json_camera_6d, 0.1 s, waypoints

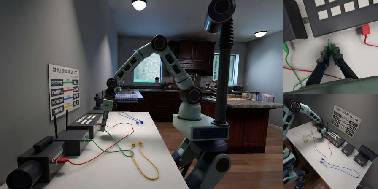R -242 204 867, -25 97 8, -8 -10 99, 11. Base. Camera 352, 2 -100 -10
{"arm": {"position": [-0.242, 0.204, 0.867], "rotation": [-0.966, -0.239, -0.102, -0.080, -0.099, 0.992], "gripper": 0.011}, "base": [0.000, 0.000, 0.000]}

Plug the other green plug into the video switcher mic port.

{"arm": {"position": [-0.241, 0.204, 0.867], "rotation": [-0.967, -0.238, -0.093, -0.071, -0.097, 0.993], "gripper": 0.006}, "base": [0.000, -0.001, 0.000]}
